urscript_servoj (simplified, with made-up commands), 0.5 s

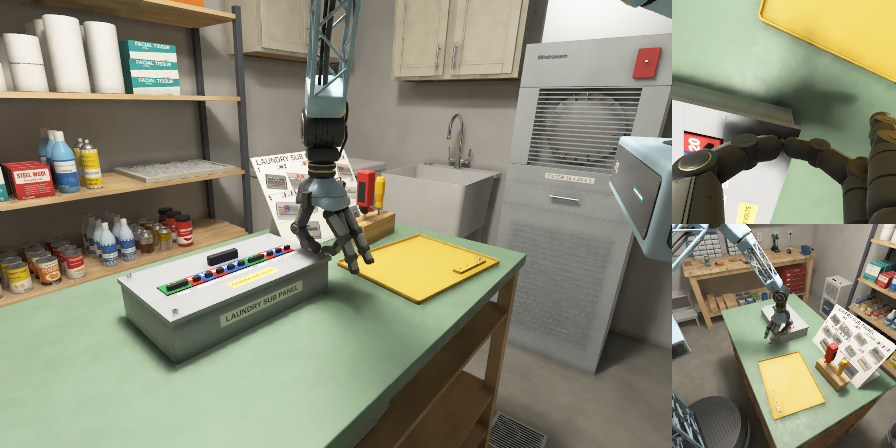R joints -22 56 -35 108 56 35 131, 681 -55 97, 0 0 -100, -100 1 0, 2, tips 0 -15 158, 30 104 173, 0 10 160, -30 100 173. Torso joints 705. Camera 252 626 424, 47 -82 -31, -86 -50 1
servoj([-0.3799, 0.9708, -0.6078, 1.8893, 0.9707, 0.6099, 2.2819])
rq_move(252)
set_thumb([0.000, -0.015, 0.158])
set_index([0.030, 0.104, 0.173])
set_middle([0.000, 0.010, 0.160])
set_ring([-0.030, 0.100, 0.173])
set_torso([0.705])

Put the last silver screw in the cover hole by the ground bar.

rq_move(233)
set_thumb([0.000, -0.020, 0.158])
set_index([0.030, 0.118, 0.164])
set_middle([0.000, 0.017, 0.160])
set_ring([-0.030, 0.116, 0.163])
